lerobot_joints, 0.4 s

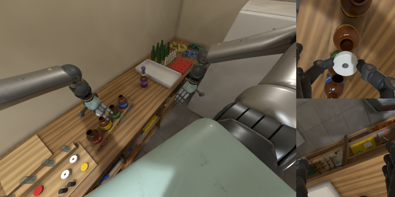R joints -13 111 -14 117 -57 5 29, 361 -503 1097, 0 -1 -100, 0 100 -1, 126, tips 0 -75 145, 23 74 147, 0 74 147, -23 74 147. L joints 96 13 -111 82 -72 9 20, 564 56 1088, 0 0 -100, 76 65 0, 33, tips 0 26 144, 23 -78 145, 0 -24 146, -23 -83 143. Torso joints 939. Base. Camera 119 -42 1659, 52 -32 -79, -52 -85 0
{"right_j1.pos": -13.1, "right_j2.pos": 110.7, "right_j3.pos": -14.1, "right_j4.pos": 117.3, "right_j5.pos": -56.7, "right_j6.pos": 5.3, "right_j7.pos": 29.0, "right_grip.pos": 100, "right_thumb_x.pos": 0.0, "right_thumb_y.pos": -75.3, "right_thumb_z.pos": 145.1, "right_index_x.pos": 23.0, "right_index_y.pos": 73.6, "right_index_z.pos": 146.7, "right_middle_x.pos": 0.0, "right_middle_y.pos": 73.6, "right_middle_z.pos": 146.7, "right_ring_x.pos": -23.0, "right_ring_y.pos": 73.6, "right_ring_z.pos": 146.7, "left_j1.pos": 96.3, "left_j2.pos": 13.2, "left_j3.pos": -110.5, "left_j4.pos": 82.2, "left_j5.pos": -72.0, "left_j6.pos": 8.5, "left_j7.pos": 19.6, "left_grip.pos": 26, "left_thumb_x.pos": 0.0, "left_thumb_y.pos": 26.1, "left_thumb_z.pos": 143.7, "left_index_x.pos": 23.0, "left_index_y.pos": -78.1, "left_index_z.pos": 145.2, "left_middle_x.pos": 0.0, "left_middle_y.pos": -24.4, "left_middle_z.pos": 146.0, "left_ring_x.pos": -23.0, "left_ring_y.pos": -83.5, "left_ring_z.pos": 143.4, "t1.pos": 939.4, "forward.pos": 0.0, "left.pos": 0.0, "turn_left.pos": 0.0}

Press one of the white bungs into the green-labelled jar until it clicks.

{"right_j1.pos": -13.0, "right_j2.pos": 110.8, "right_j3.pos": -14.1, "right_j4.pos": 117.5, "right_j5.pos": -56.7, "right_j6.pos": 5.3, "right_j7.pos": 29.1, "right_grip.pos": 100, "right_thumb_x.pos": 0.0, "right_thumb_y.pos": -75.3, "right_thumb_z.pos": 145.1, "right_index_x.pos": 23.0, "right_index_y.pos": 73.6, "right_index_z.pos": 146.8, "right_middle_x.pos": 0.0, "right_middle_y.pos": 73.6, "right_middle_z.pos": 146.8, "right_ring_x.pos": -23.0, "right_ring_y.pos": 73.6, "right_ring_z.pos": 146.8, "left_j1.pos": 93.4, "left_j2.pos": -2.4, "left_j3.pos": -112.6, "left_j4.pos": 59.1, "left_j5.pos": -71.7, "left_j6.pos": 14.0, "left_j7.pos": 13.5, "left_grip.pos": 14, "left_thumb_x.pos": 0.0, "left_thumb_y.pos": -15.9, "left_thumb_z.pos": 119.5, "left_index_x.pos": 23.0, "left_index_y.pos": -78.0, "left_index_z.pos": 145.3, "left_middle_x.pos": 0.0, "left_middle_y.pos": 34.5, "left_middle_z.pos": 99.0, "left_ring_x.pos": -23.0, "left_ring_y.pos": -89.0, "left_ring_z.pos": 140.0, "t1.pos": 939.4, "forward.pos": 0.0, "left.pos": 0.0, "turn_left.pos": 0.0}
